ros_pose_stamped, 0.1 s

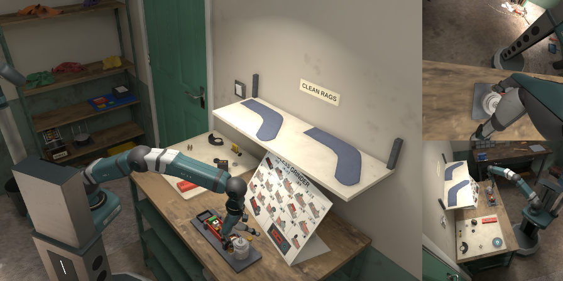R 105 -677 126, 22 -55 -81, -29 75 -59, 96, tips 15 -12 123, 21 102 125, 4 110 125. Base. Camera -761 -972 1139, 76 36 -54, 42 -91 -2
pose: {position: {x: 0.1049, y: -0.6774, z: 0.1264}, orientation: {x: -0.175, y: 0.934, z: -0.305, w: 0.059}}
gripper: {position: 0.0960}
thumb: {thumb_x: 0.0154, thumb_y: -0.0124, thumb_z: 0.1229}
index: {index_x: 0.0205, index_y: 0.1020, index_z: 0.1254}
middle: {middle_x: 0.0044, middle_y: 0.1097, middle_z: 0.1254}
base: {forward: 0.0000, left: 0.0000, turn_left: 0.000}

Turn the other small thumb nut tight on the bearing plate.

pose: {position: {x: 0.1199, y: -0.6674, z: 0.1294}, orientation: {x: -0.369, y: 0.874, z: -0.292, w: 0.123}}
thumb: {thumb_x: 0.0156, thumb_y: -0.0120, thumb_z: 0.1233}
index: {index_x: 0.0207, index_y: 0.1066, index_z: 0.1237}
middle: {middle_x: 0.0044, middle_y: 0.1123, middle_z: 0.1250}
